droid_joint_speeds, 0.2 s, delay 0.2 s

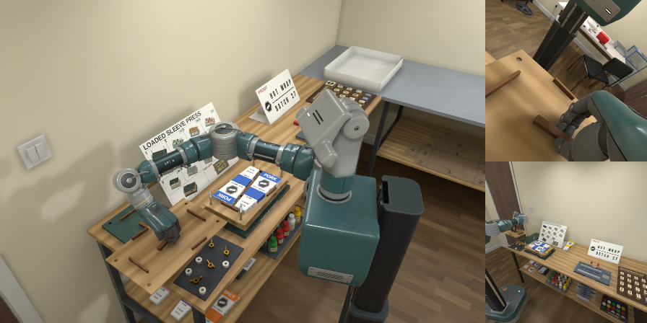R joints 89 17 -93 67 -55 102 67, 509 -1 190, -2 1 -100, -97 25 2, 7, tips 16 36 123, 24 58 125, 6 58 124, -10 43 56, -22 41 51. Torso joints 709. Base. Camera 102 667 1062, 20 -76 -61, -97 -25 0

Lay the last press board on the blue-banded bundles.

[0.00, 0.00, 0.00, 0.00, 0.00, 0.00, 0.00, 1.00, 0.000, 0.000, 0.000, 0.000, 0.000, 0.000, 0.000, 0.000, 0.000, 0.000, 0.000, 0.000, 0.000, 0.000, 0.000, 0.000, -0.100, -0.257, 0.00]
